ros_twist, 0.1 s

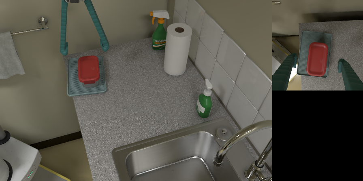R 344 533 189, -5 8 -100, 82 57 0, 150. Camera 980 -234 955, -31 61 -73, 90 45 0

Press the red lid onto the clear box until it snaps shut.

finished: true
